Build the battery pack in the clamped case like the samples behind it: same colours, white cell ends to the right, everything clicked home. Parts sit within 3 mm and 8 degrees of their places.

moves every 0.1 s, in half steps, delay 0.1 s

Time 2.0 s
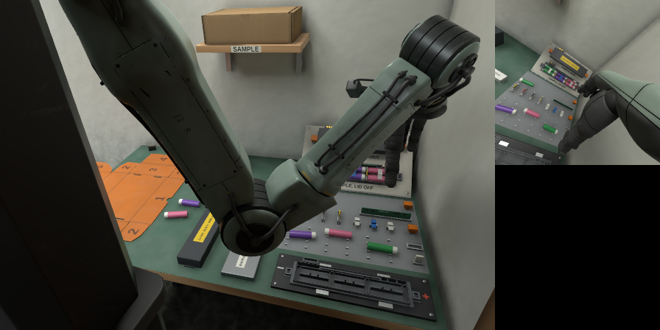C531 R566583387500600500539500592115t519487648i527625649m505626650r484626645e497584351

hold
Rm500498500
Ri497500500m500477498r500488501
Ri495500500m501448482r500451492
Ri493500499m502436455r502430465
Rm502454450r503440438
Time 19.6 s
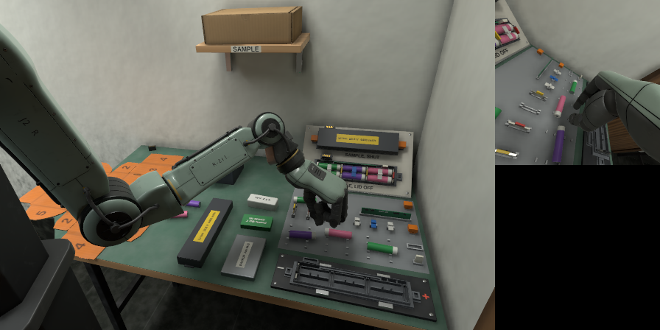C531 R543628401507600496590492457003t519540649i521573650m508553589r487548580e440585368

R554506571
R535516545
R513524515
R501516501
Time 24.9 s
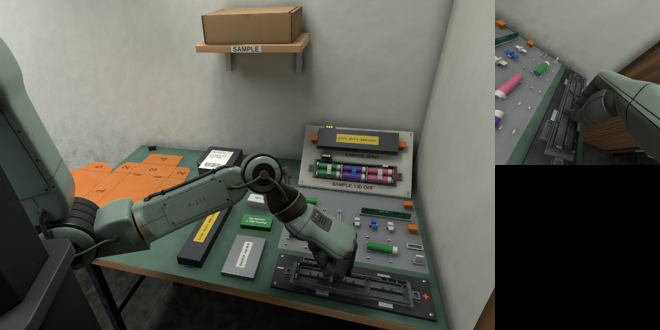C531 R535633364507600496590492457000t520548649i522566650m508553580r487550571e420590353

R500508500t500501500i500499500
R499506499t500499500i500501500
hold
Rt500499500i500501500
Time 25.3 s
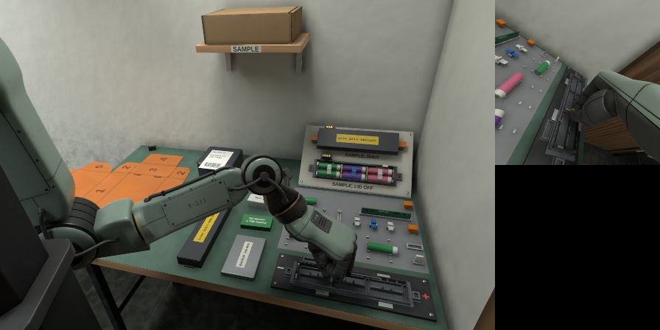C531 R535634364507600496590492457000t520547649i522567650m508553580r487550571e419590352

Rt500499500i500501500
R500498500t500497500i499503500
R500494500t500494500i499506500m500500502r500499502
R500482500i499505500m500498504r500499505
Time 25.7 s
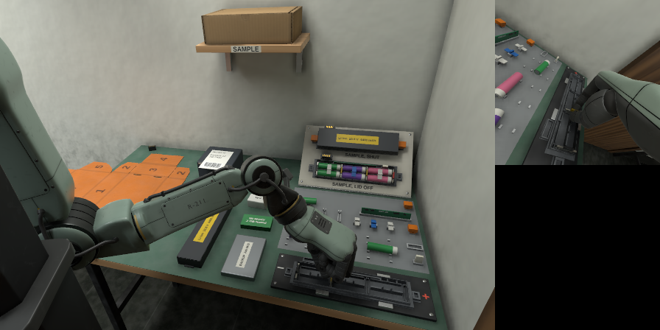C531 R535634364507600496590492457000t520545649i522569650m508553580r487550571e419590352

R500472506m500498505r500499506
R495472534i500501500m500498505r500500505
R487478568m500500503r500500503
R482488594m500500503r500500502
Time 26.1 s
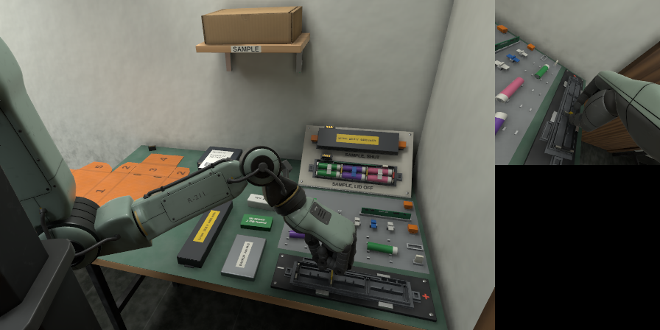C531 R534629369507600496590492457002t519540649i521573650m508551586r487549578e421590354

R480496608m500501502
R478502612m500501502
R480500614
R478500612503498503500
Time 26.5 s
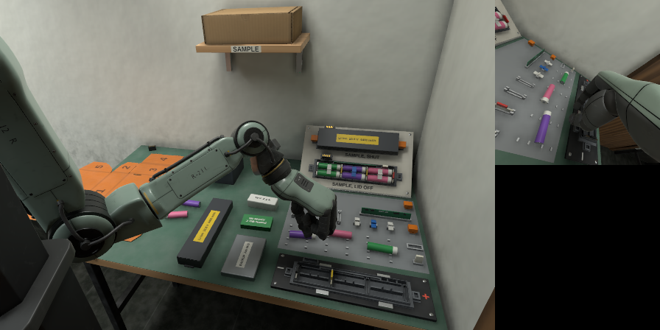C531 R530628393508600496590491457003t520540649i521573650m508552589r487548579e426589360

R480500611
R481504607
R482508594
R487518560
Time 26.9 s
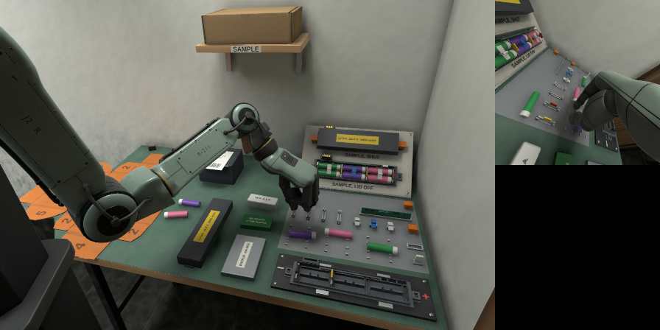C531 R525628417507600496590492458003t520540649i521573650m508552589r487548579e431587370

R496524524
R500516506
hold
hold
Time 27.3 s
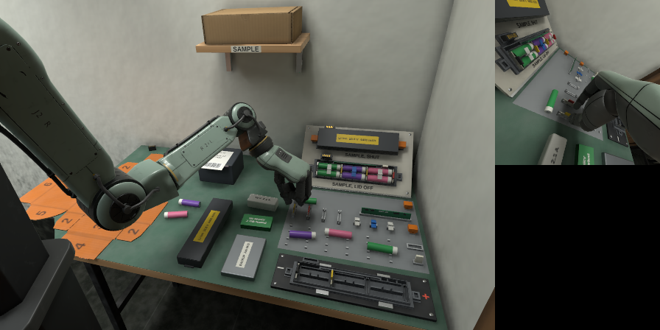C531 R524632423507600497590493458003t520540649i521573650m508552589r487548579e432586371

hold
R500506506
R500514511
R500516508
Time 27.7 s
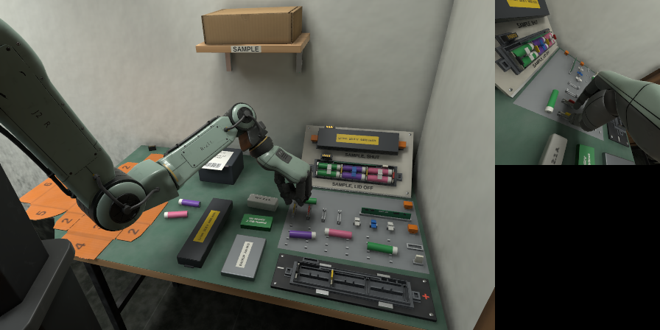C531 R524633424507600497590493458003t520540649i521573650m508552589r487548579e432586372

R500516503
R501516501
R500516500
R500510500
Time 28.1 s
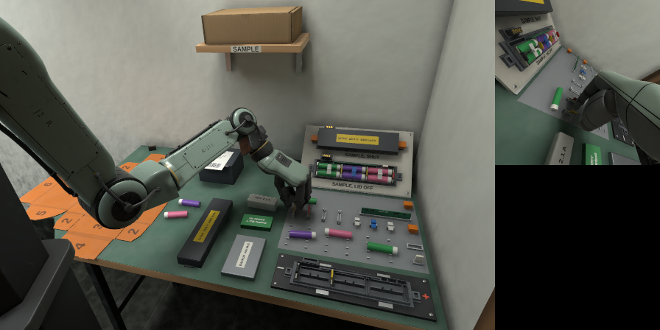C531 R524637425506600497590493458003t520540649i521573650m508552589r487548579e433586372

hold
hold
hold
Rt500504500i500497500
Rt500506500i500496500
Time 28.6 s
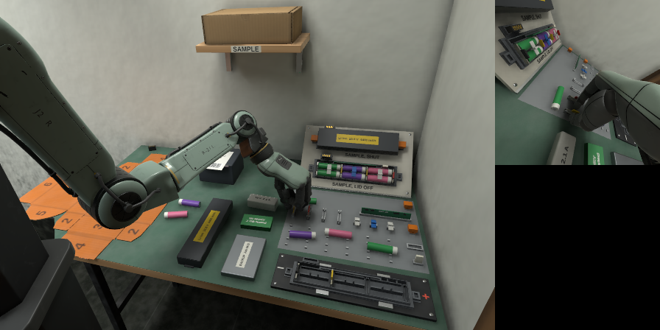C531 R524638425507600497590493458002t520541649i521572650m508552589r487548579e432586372

Ri501496500
Rt500505500i501495500
Rt500505500i501496500
Rt500505500i500495500
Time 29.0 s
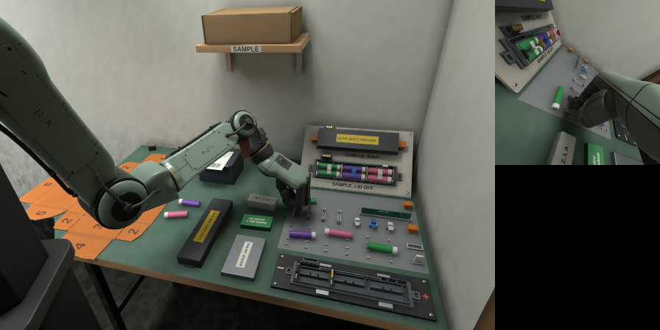C531 R524638425507600497590493458000t520547649i522567650m508552589r487548579e432586372

R500494500t500502499i500497500
R500488500t500505498i500496499m500500499r500500499
R500478500t501506498i501495498m500500496r500500497
R500466500t501508498i501494498r500500496
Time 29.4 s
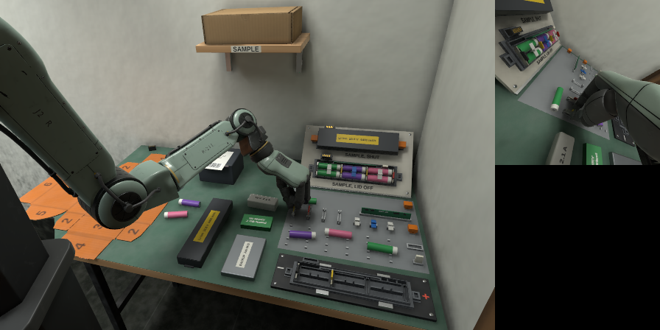C531 R524635425507600497590493458000t519547649i522566651m508552588r487548578e432586372

R507458484m500500496
R519454457m500500496r500500497
R531466427t500506498m500500496r500500497
R542484401499502499500
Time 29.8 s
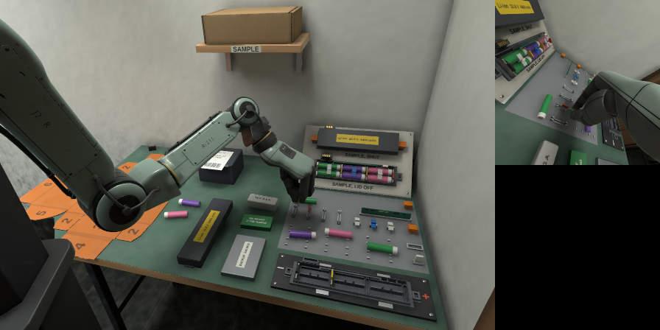C531 R528626416506600497591493458000t519548649i522566651m508552582r487549574e432586369

R547496387m500501498r500501498
R548500383
R550500384499502499500
R548500386
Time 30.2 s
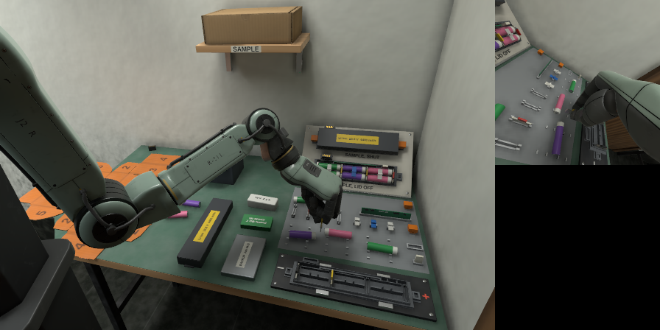C531 R539626390507600497590493457000t519548649i522566651m508553581r487549572e432588361

R548500386499502499500
R550500384
R544506396
R534514419497502497500
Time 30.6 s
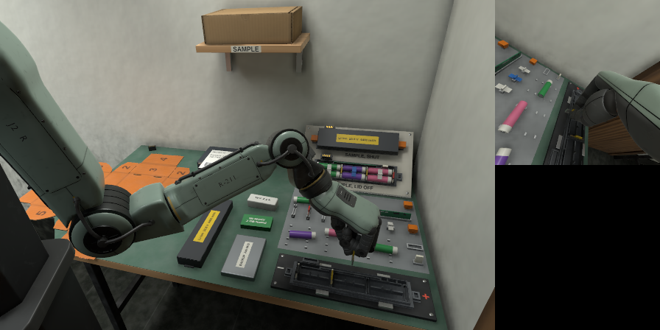C531 R550626365507600497590493456000t519548649i522566651m508553581r487550572e435588356

R522522449
R509526481
R501520499
hold
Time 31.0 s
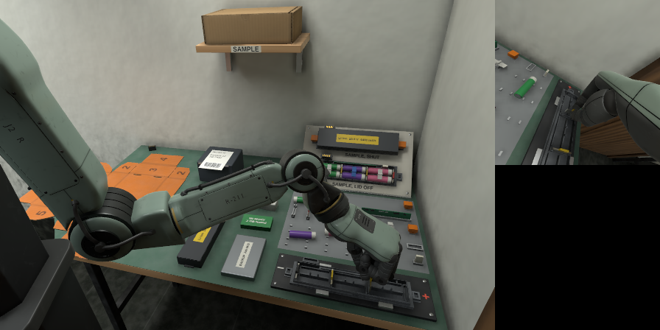C531 R553631358507600496589491456000t519548649i522566651m508553581r487550572e435587355

R500502503
hold
R500500500
R500500500501500499500
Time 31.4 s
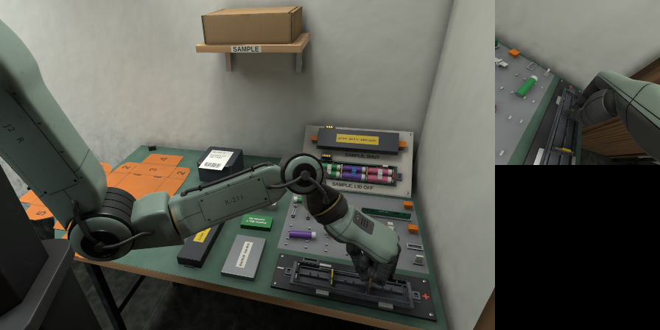C531 R553631359508600495589491456000t519548649i522566651m508553581r487550572e435587355

R497504500500500497500
R497506500498500496500
R499504501
R499506501500500497500
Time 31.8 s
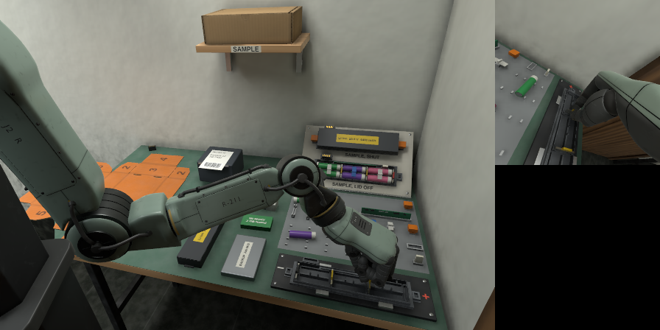C531 R553632359510599495589489456000t519548649i522566651m508553581r487550572e434588355

R499508501
R499508499
hold
R500500500
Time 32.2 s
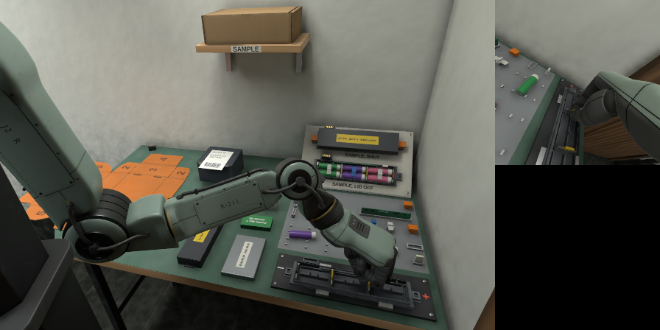C531 R552634359511599495589488456000t519548649i522566651m508553581r487550572e433588355

hold
hold
R500504500t501503499i501497499
R500508500t501500500i500499500
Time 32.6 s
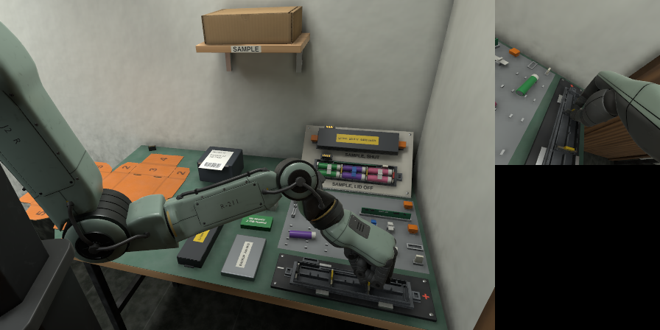C531 R553634359511599495589488456000t519548649i522566651m508553581r487550572e433588355

Rt500499500i500501500
hold
Rt500499500i500501500
Rt500499500i500502500
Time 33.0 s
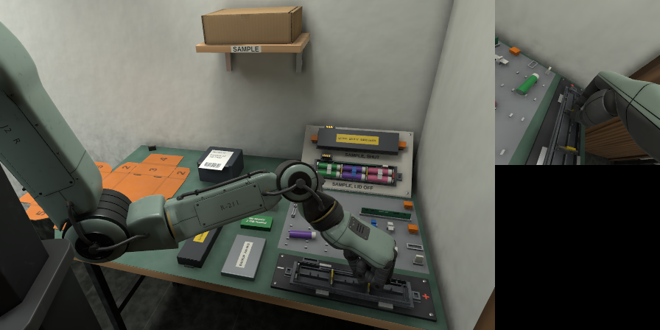C531 R553635359511599495589488456000t519547649i522568651m508553581r487550572e433588355

R500498500t500494500i499505500
R500494500t500490499i499506499m500500503r500499504
R500482500t500493499i499504499r500499506
R497472506t500497500r500499506
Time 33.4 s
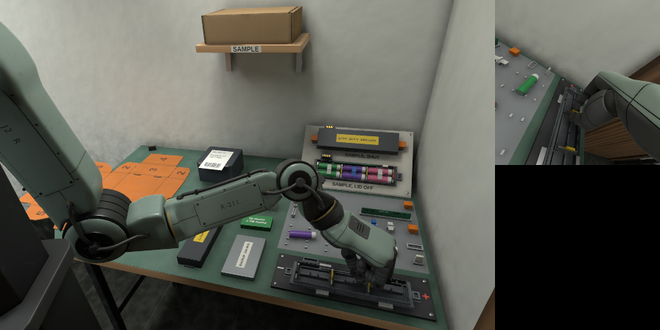C531 R552633359511599495589488456005t519539648i521573650m508553583r487549575e433588355

R491472536m500500503r500500504
R480478570500498503500
R471488597t500501500m500500503
R467498610500498503500m500500503
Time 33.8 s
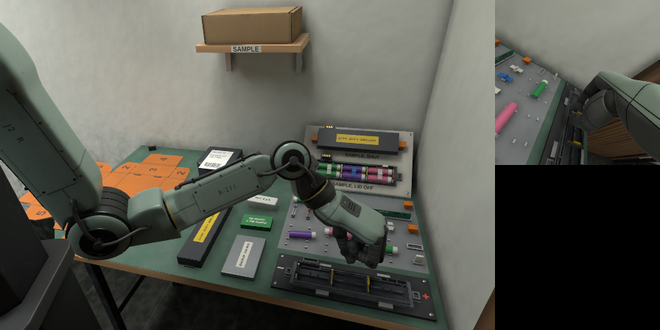C531 R548628373510599495589489457005t519539649i521573650m508553586r487548579e433588357

R466500614
R464500615502500504500m500500502
R464502615m500499502
R467500615503498503500
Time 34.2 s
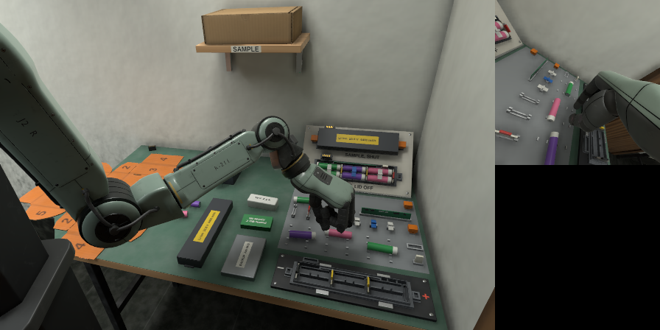C531 R540628398509600495590490457004t519539649i521573650m508553589r487549579e434587365

R467502610
R470506598503498503500
R480518564502498504500
R492526528
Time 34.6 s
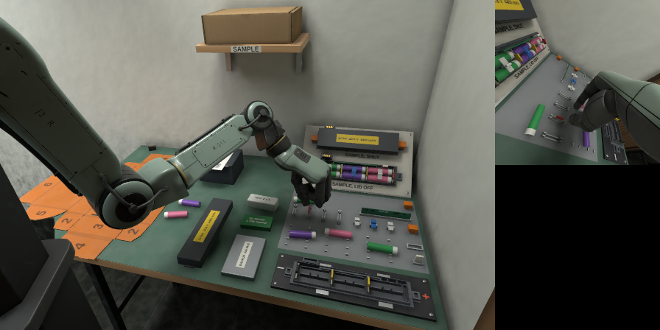C531 R534630419507600496590492458004t519539649i521573650m508552590r487549579e437585373

R499518507
hold
hold
hold
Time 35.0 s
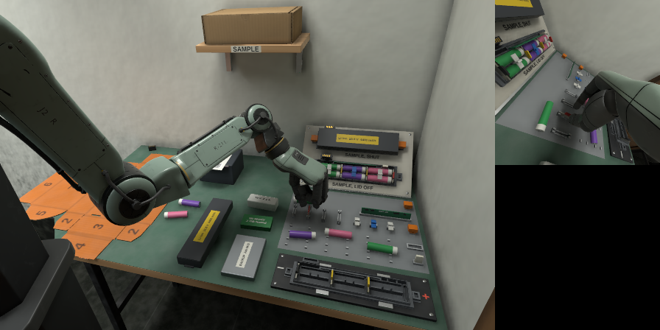C531 R534632420507600497590493458004t519539649i521573650m508552590r487549579e437585373

hold
hold
R500500500
hold
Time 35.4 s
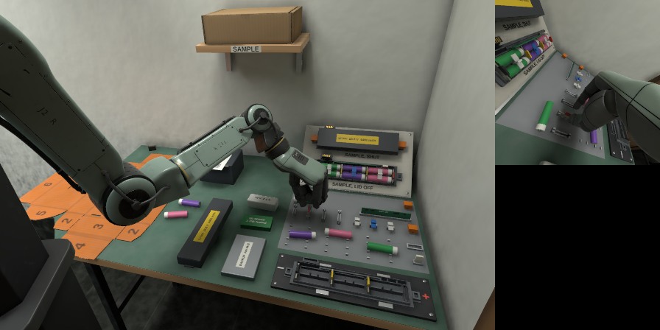C531 R534632420506600497590493458004t519539649i521573650m508552590r487549579e437585373

hold
R500506506
R500512511
R500514511
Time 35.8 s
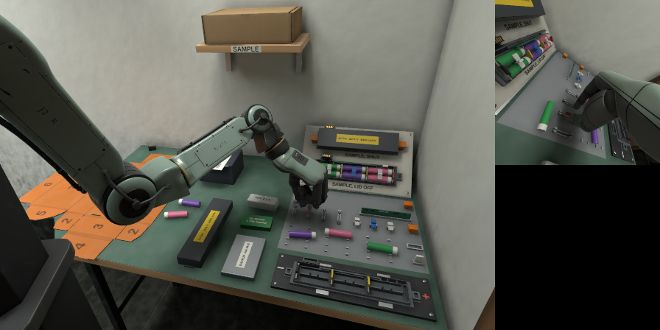C531 R534634421506600497590493458004t519539649i521573650m508552590r487549579e437584374

R502516504
R500518500
R499516499
R499510499
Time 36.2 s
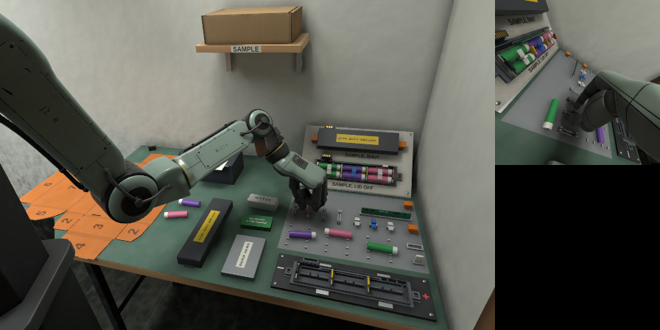C531 R534637422506600497590493458004t519539649i521573650m508552590r487549579e438584374

hold
hold
Rt500502500
Rt500505500i500496500
Rt500505500
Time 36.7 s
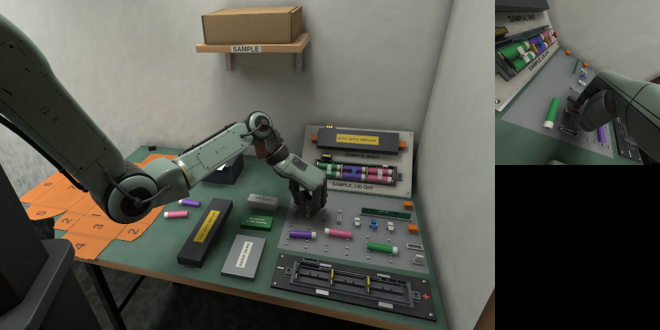C531 R534638422506600497590493458002t519541649i521573650m508552590r487549579e438584374

Rt500505500
Rt500505500i500496500
Rt500505500i500496500
Rt500505500i500496500
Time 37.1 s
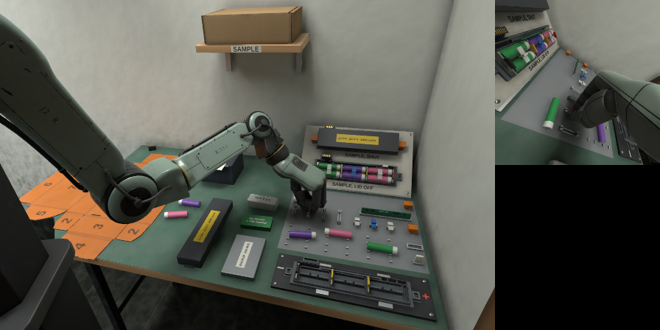C531 R534638422506600497590493458000t519547649i522568650m508552590r487549579e438584374

Rt500499499i501495500
Rt500503499i500498500
Rt501506498i501495498m500500497r500500498
R500498500t501508498i501497498m500499496r500500496
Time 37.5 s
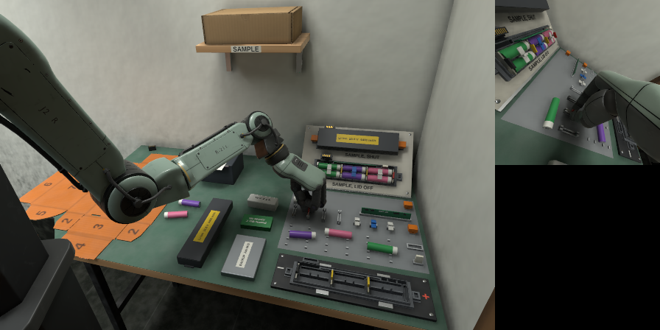C531 R534638422506600497590493458000t519547649i522566651m508552589r487549579e438584374

R500492500i501495498
R500482500m500500496r500500496
R500470500m500500496r500500497
R501460496r500501497
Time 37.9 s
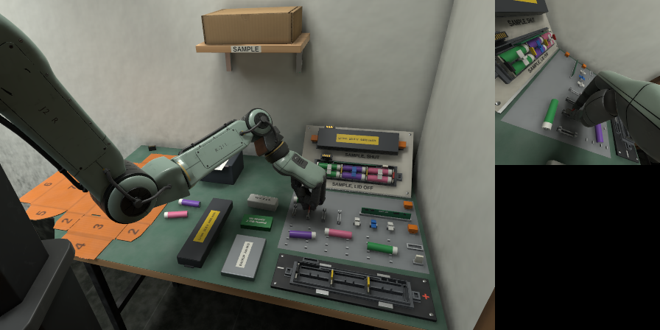C531 R534634422507600497590493458000t519548649i522566650m508552584r487549574e438584374

R512456476m500501497
R526458453
R539476427500502500500
R547492407
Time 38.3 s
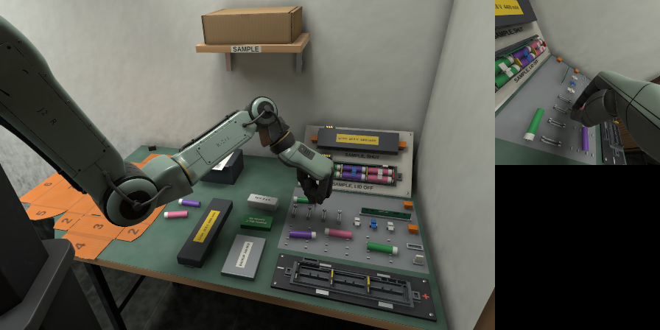C531 R539626412506600497590493457000t519548649i522566650m508553581r487550572e439585371

R552498400
R553500398499500499500
R553500398
R552500400499502499500
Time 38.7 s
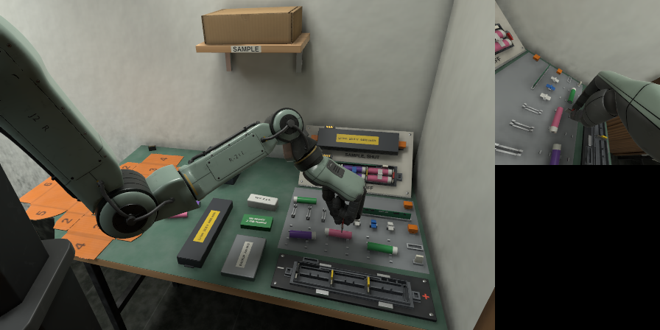C531 R551626389506600497590493457000t519548649i522566650m508553581r487550572e441585364

R553500398
R553500398497502497500
R553498401
R550500404
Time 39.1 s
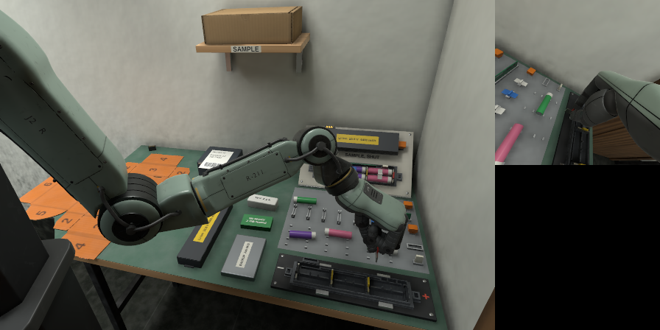C531 R563626366507600496590492456000t519548649i522566650m508553581r487550572e447584359

R541508420
R530518446500502497500
R515524473
R503524494
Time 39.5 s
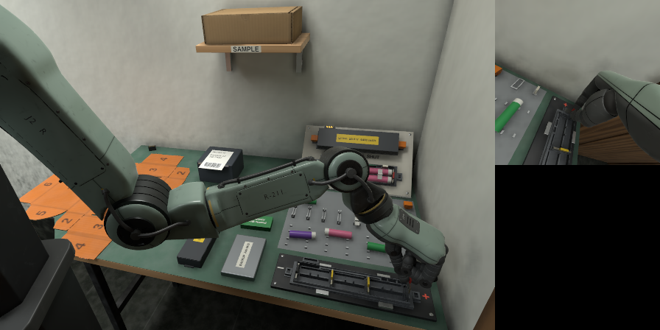C531 R570629353507600496589492456000t519548649i522566650m508553581r487550572e452582355

hold
R497504503
hold
hold
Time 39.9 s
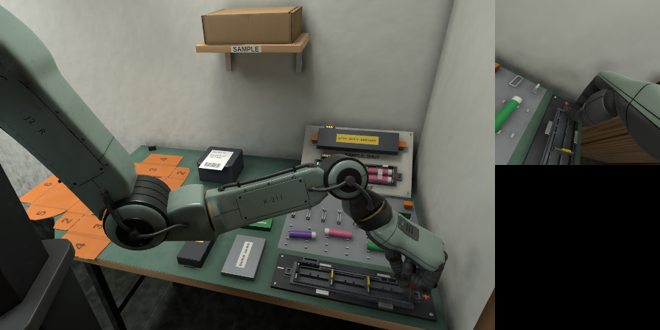C531 R570631353508600496589491456000t519548649i522566650m508553581r487550572e451583355

R499504501499498499500
R499510501499496499500
R499512501
R499510499
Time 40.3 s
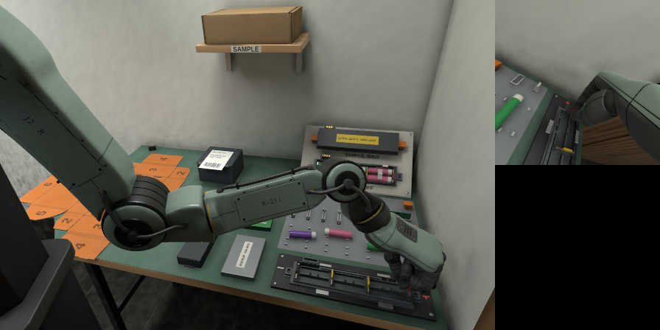C531 R570633354508600495590490457000t519548649i522566650m508553581r487550572e450583355

hold
hold
hold
R499504501t500503499i500497499
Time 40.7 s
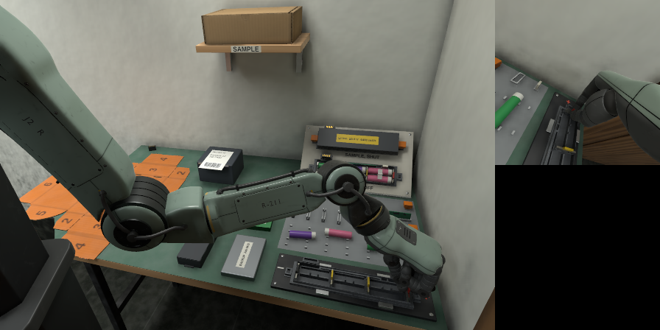C531 R570633353508600495590490457000t519548649i522566650m508553581r487550572e450583355

R500508500t501500500i500499500
R500506500t500499500i500501500
Rt500499500
Rt500499500i500501500
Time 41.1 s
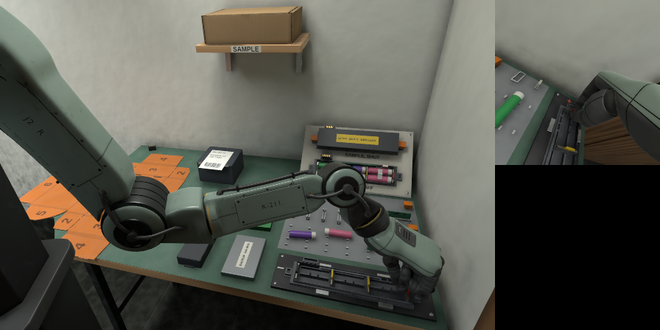C531 R570635353509600495590490457000t519547649i522568650m508553581r487550572e450583355

Rt500499500i500502500
R500498500t500495500i499505500
R500494500t500493500i499506500m500499504r500499504
R500482500m500499506r500499506
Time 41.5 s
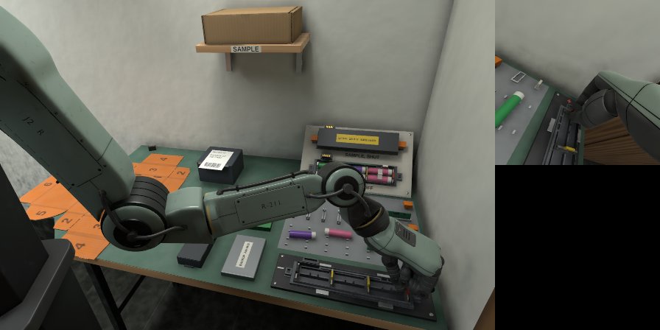C531 R570634353509600495590490457000t519543649i521572650m508553582r487549573e450583355

R500472503500496500500t500496500m500500506r500499506
R509472514493474499500
R518478525487450499500m500500503r500500502
R520488531486442497500
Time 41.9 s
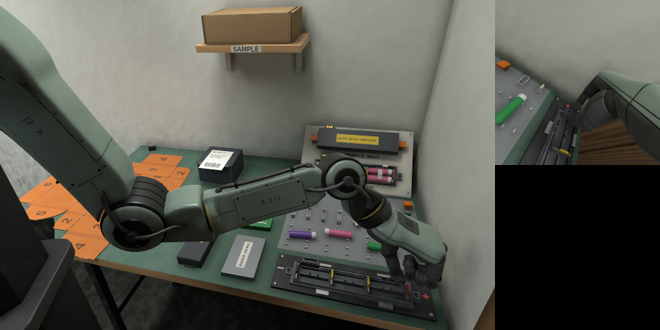C531 R572628356510599492597488477005t519539649i521574650m508552588r487548579e450583355

R520496531487442496500
R520500528487442496500
R520500528487444496500
R520500528490446496500
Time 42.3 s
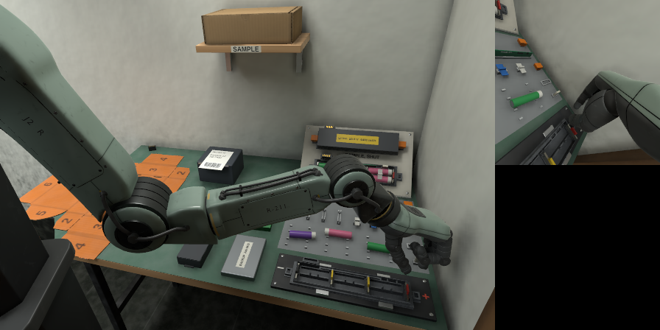C531 R576628363517598487597486522005t519539649i521574650m508552589r487548579e453582353

R520500528490444496500
R519500526487444496500
R520500528487444496500
R520502528489442497500
